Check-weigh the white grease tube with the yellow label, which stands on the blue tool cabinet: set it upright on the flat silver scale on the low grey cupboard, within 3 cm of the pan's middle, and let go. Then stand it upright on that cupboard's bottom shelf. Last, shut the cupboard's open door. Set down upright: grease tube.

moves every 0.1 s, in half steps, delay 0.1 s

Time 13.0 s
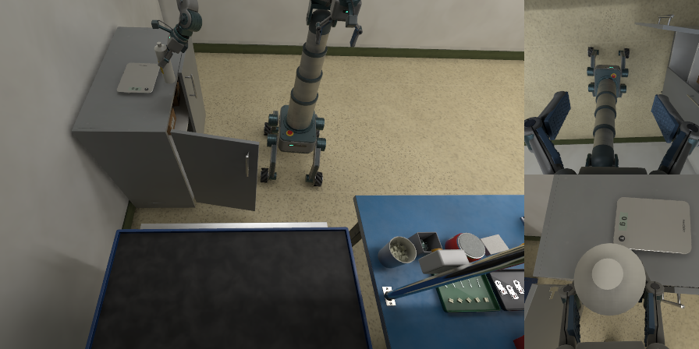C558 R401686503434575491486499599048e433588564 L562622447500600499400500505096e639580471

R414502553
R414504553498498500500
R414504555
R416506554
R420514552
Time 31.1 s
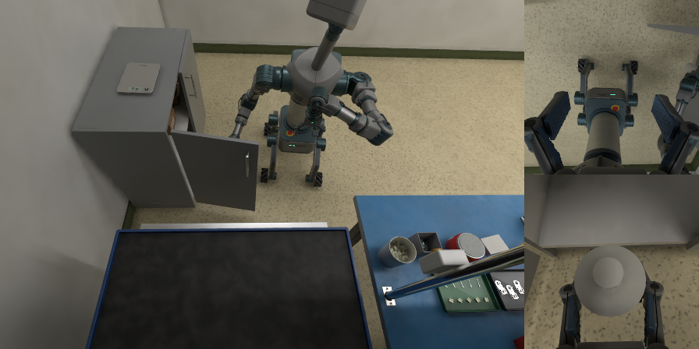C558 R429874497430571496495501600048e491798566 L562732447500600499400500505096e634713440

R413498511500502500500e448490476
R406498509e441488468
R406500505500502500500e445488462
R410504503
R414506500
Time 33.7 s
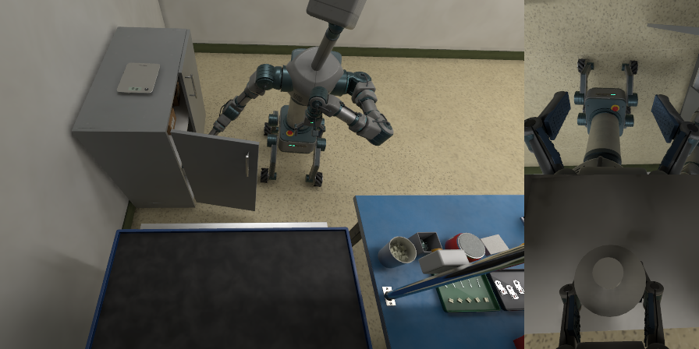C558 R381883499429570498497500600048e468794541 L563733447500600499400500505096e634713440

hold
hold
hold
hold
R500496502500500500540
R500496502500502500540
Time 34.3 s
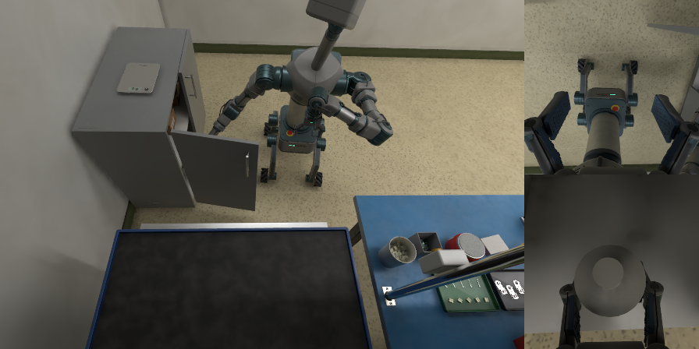C558 R381883499429570498497500600048e468794542 L562733447500600499400500505096e634713440

R502494500500502500540
R502494500500500500529
hold
hold
R508494501
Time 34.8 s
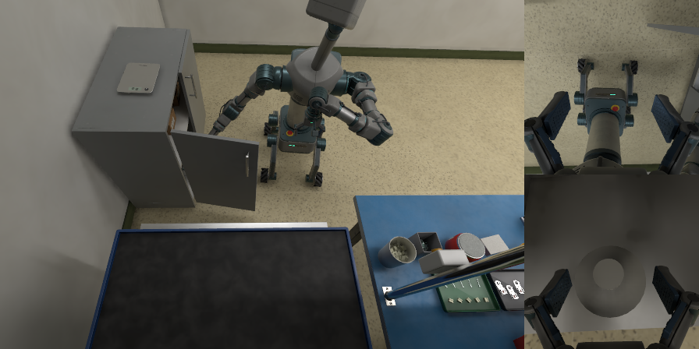C558 R381883499429571498497500600096e468794542 L562733447500600499400500505096e634713440

R534488501
R562482503
R587476506
R599474505
R599476505e548508553
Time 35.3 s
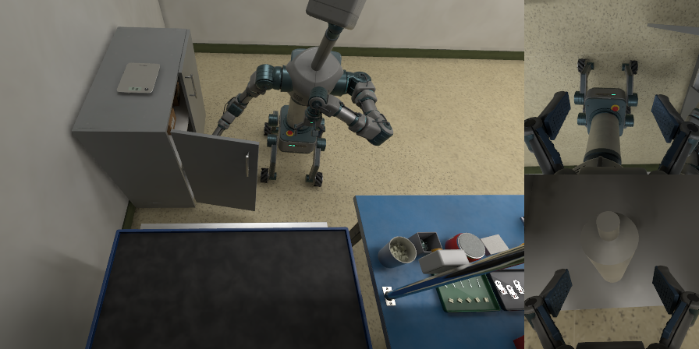C558 R393880500429571498497500600096e474796552 L562733447500600499400500505096e634713440

R589478505
R575482504
R556484504500500500500
R532490502
R510494501
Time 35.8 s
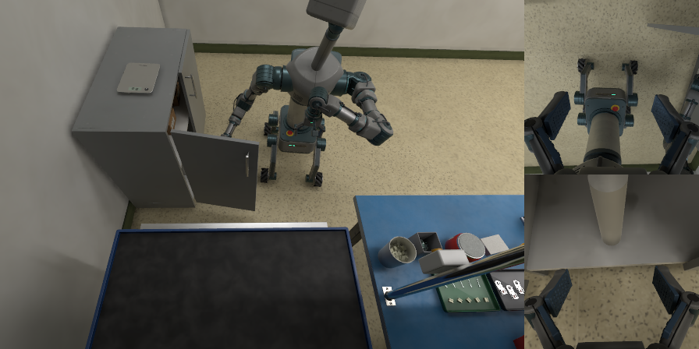C558 R414875500429571498498500600096e486797564 L562733447500600499400500505096e634713440

hold
hold
R500494498 L502494502
R502484494498500500500e537510483 L502480504498500500500e500486504
R501466492e570508469 L502462506e501468512
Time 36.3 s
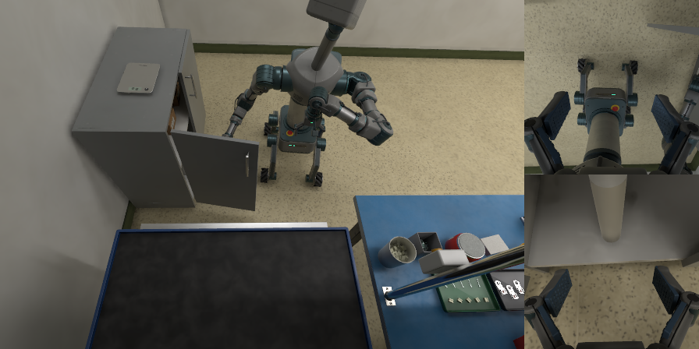C558 R416874500429571498497500600096e487798564 L562732447500600499400500505096e634713440

R502454496498500500500e577496462 L502450506498500500500e501456516
R502454502e569488459 L502456504e501460516
R503468510e561488459 L502472498e501476512
R503484512504500502500e551496460 L502488496502500500500e500492506
Re532504472 L502500500
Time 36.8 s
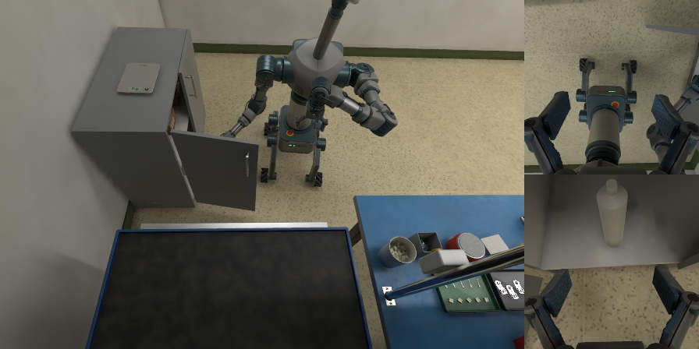C558 R416865500430571497497501600096e505796556 L562722447500600498400500505096e634702444

hold
hold
R500494500 L500492504
hold
R502476498500492500500
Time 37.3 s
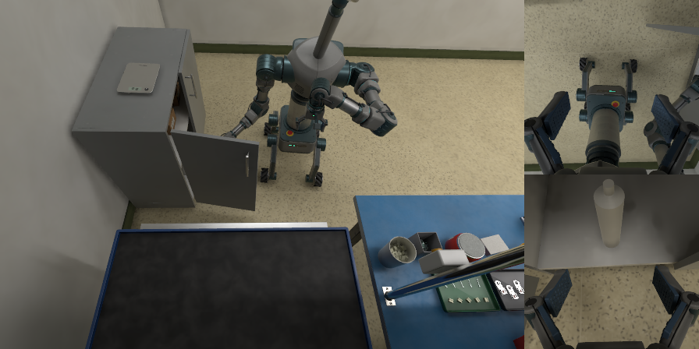C558 R416865500429571498497500600096e509797553 L562723447500600499400500505096e634703444

R505446490500482500500
R507418483500474500500 L502496502
R511404481500468500460
R512396479500464500460
R510394479498464498460
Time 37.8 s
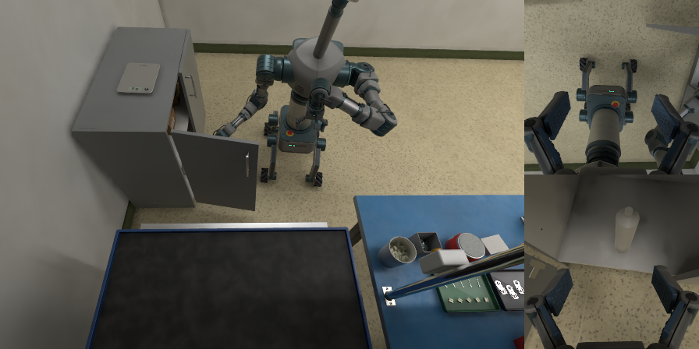C558 R418850497431571486480499598094e507793564 L562723447500600499400501505096e634703444

R510394479498464498460e439456567
R512394479500464500460e430450561
R512394479500462500460e428446554
R512394479500462500470e425442548
R512394479500464500500
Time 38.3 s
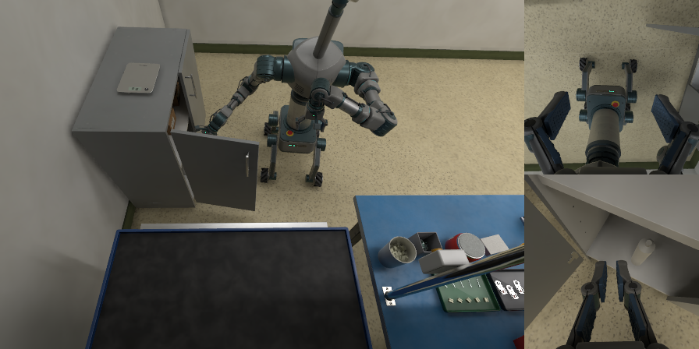C558 R421819491441571462445500584001e492781582 L562723447500600499400500505096e634703444

R512392479500464500500
R512392479498464498500
R512392479498462498500
R512394479500462500500
R514394477502464500500
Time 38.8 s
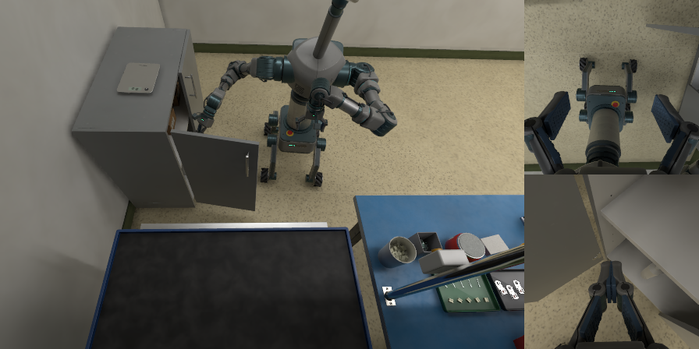C558 R425792486458572444420500560000e473762592 L562723447500600499400500505096e634703444

R520394474504466500500
R524394470504466498500
R528396468508466497500
R530400466512468497500
R533402461514468497500e427442437
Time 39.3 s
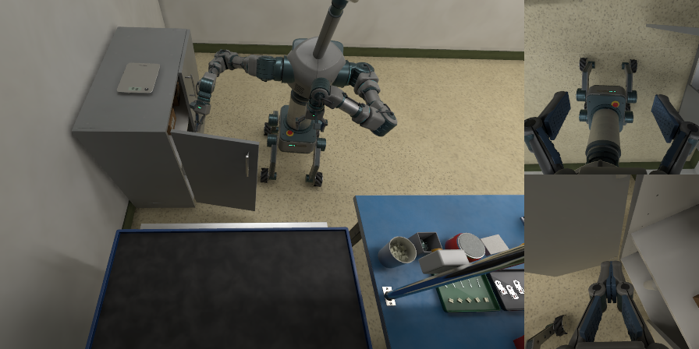C558 R431764478478576439405499532000e456744590 L562723447500600499400501505096e634703444

R535404459516470499500
R539408457518472499500
R541412455522474498500
R544412451524474498500
R546414450524474498500
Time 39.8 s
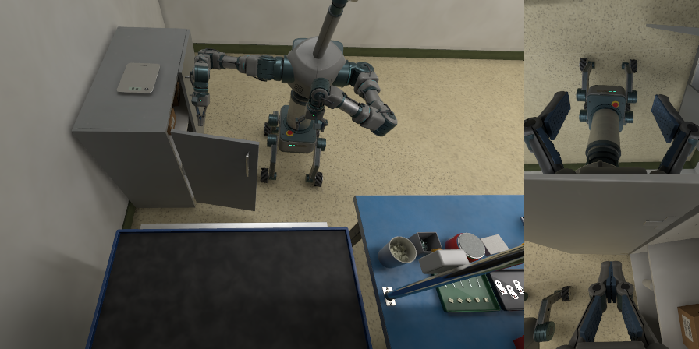C558 R440740466495586450400498505000e437729569 L562723447500600499400501505096e634703444

R546420446522476498500
R548428438520478501500
R549442426516482501500
R550458416512488499500
R547476410508494499500
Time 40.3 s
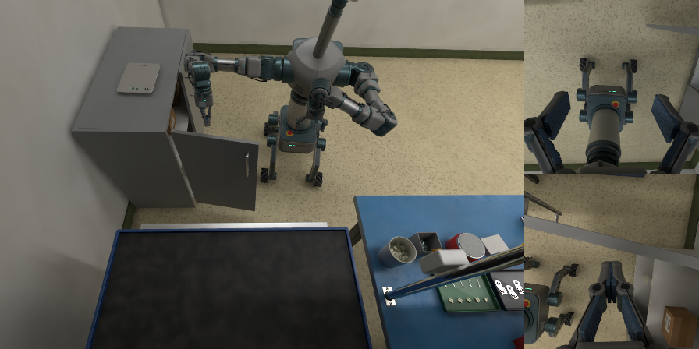C558 R452722448505594467401500485000e429710536 L562723447500600499400501505096e634702444

R543492407502496500500e517460404
R541512409e518480416
R538528413
R528550442
R514570477
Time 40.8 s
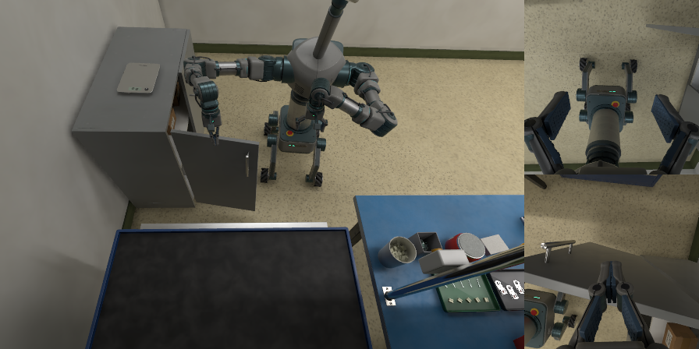C558 R463725424506595471402501482000e433700511 L562723447500600499400500505096e634702444

R504572500
R501558508
R503534520
R505512536
R508498550
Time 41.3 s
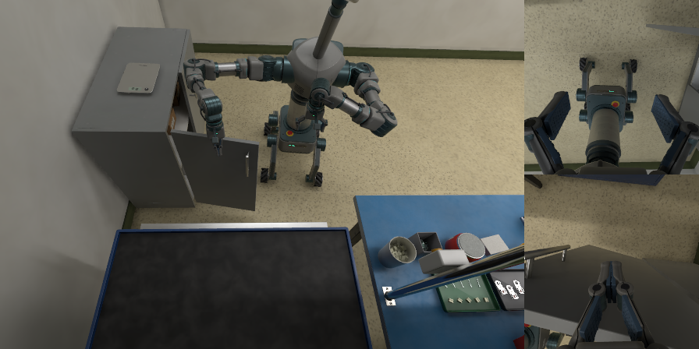C558 R464740425506595470402500482000e432704513 L562723447500600499400500505096e634702444

R508496560
R509496570
R508498582
R505496592
R499496596
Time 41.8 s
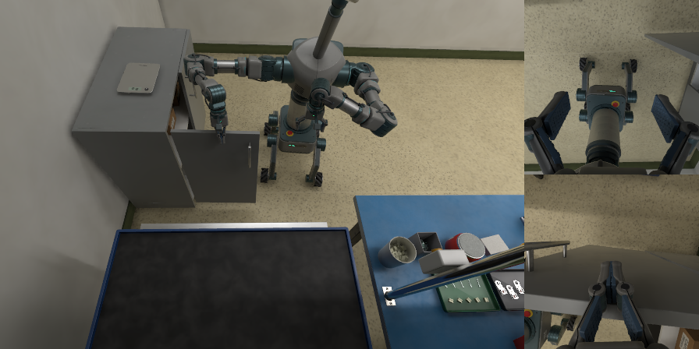C558 R466740443506595469402500482000e429708527 L562723447500600499400500505096e634703444

R491496599
R481496600e504532586
R471496596502502500500e511532591
R465496593e517534589
R457498589e525540586
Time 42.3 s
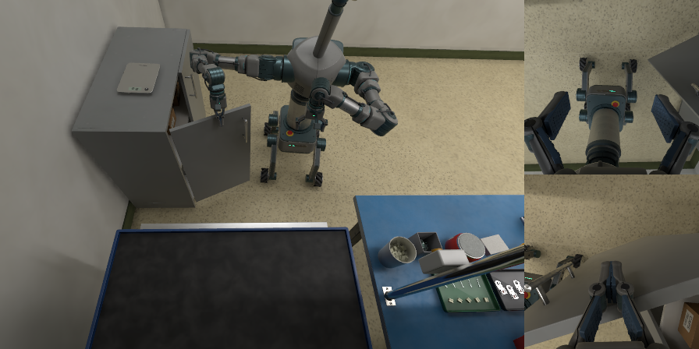C558 R462740469506595469401500483000e430718551 L562722447500600499400500505096e634702444

R448498584e530540582
R440496581e533534572
R431496575e533530566
R429498566e531506562
R426498558e530494552
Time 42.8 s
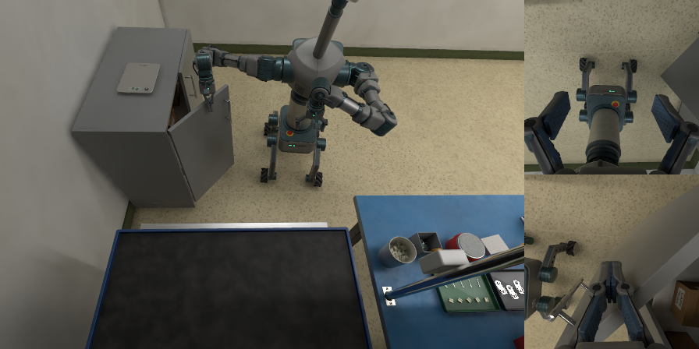C558 R446740491506595469401501483000e440729574 L562723447500600499400500505096e634703444

R426494552500500502500e521498535
R429496543e514502521
R434496529
R440496525
R445496520
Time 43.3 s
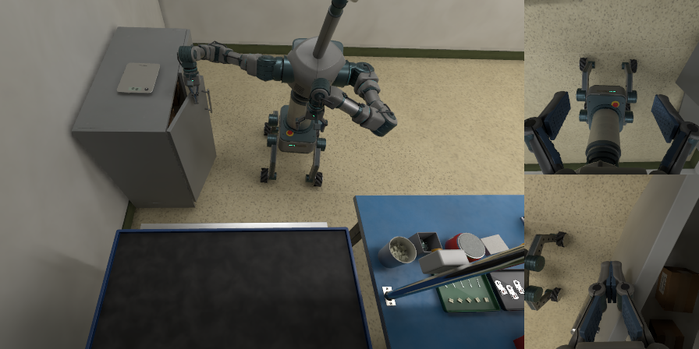C558 R427740502507595470402501483000e446729584 L562723447500600499400500505096e634703444

R451496514
R459496509
R464496507
R472496506
R480496505
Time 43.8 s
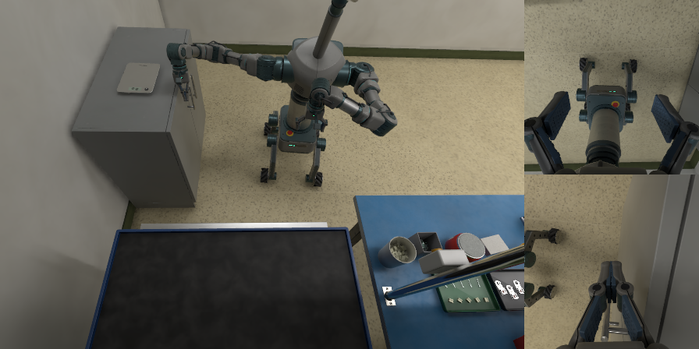C558 R415740506506595470401501483000e445728583 L562723447500600499400500505096e634703444

R488496505
hold
hold
R522484502e503480510
R544468505500500500540e505472516
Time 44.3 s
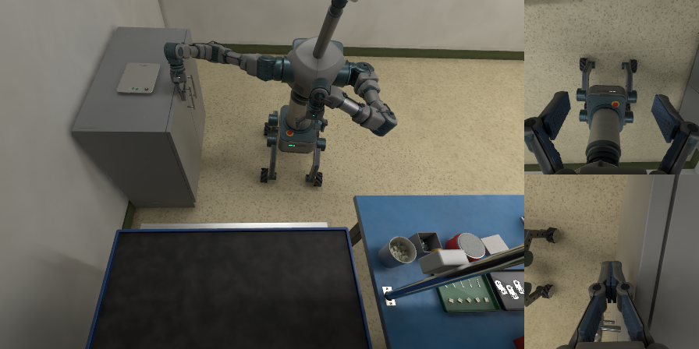C558 R413740506506595470401501483000e445728582 L562723447500600499400501505096e634703444

R559450506500500500540e503476512
R561438505500500500540
R552430504500500500540
R542428503500500500540
R534432503500500498540
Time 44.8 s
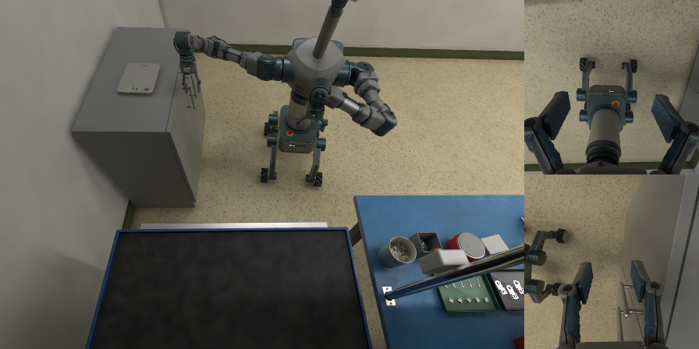C558 R427725507505595470401500484055e445722584 L562723447500600499400501505096e634703444

R528440504500498498533
R522450502e487474481
R516462501e493472492
R510478501e498480498
Re498494496
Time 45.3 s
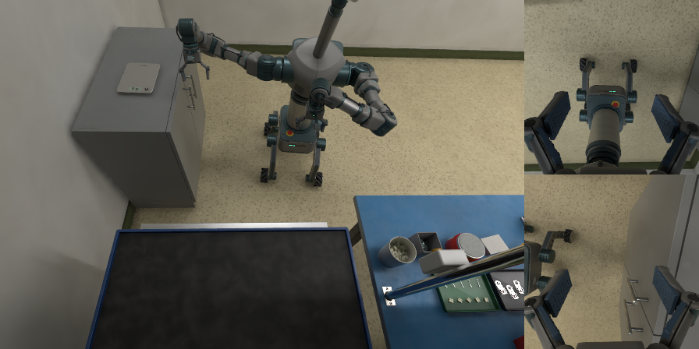C558 R433713507505595470401500483096e441716580 L562723447500600499400501505096e634703444

hold
hold
hold
hold
hold
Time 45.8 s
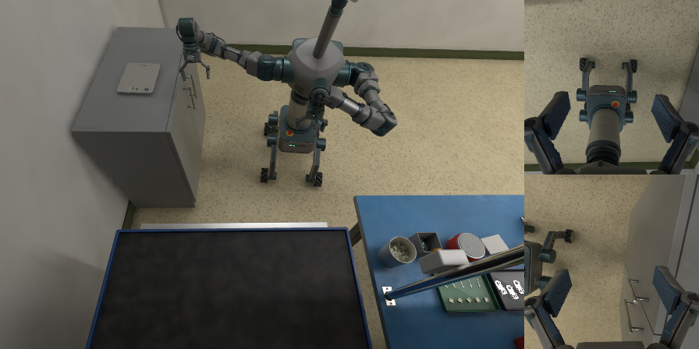C558 R433713507506595470401500483096e441716580 L562723447500600499400500505096e634703444

hold
hold
hold
hold
hold
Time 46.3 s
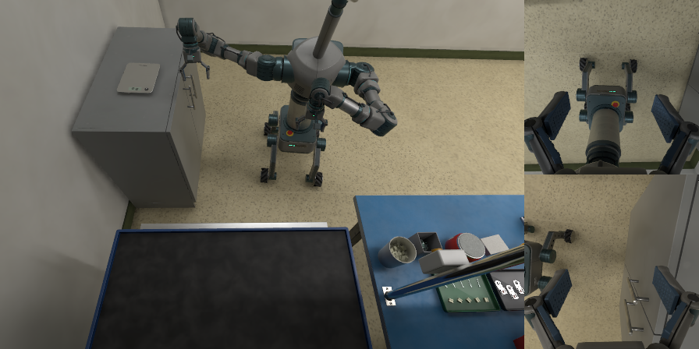C558 R433713507506595470401500483096e441716580 L562723447500600499400500505096e634703444

done
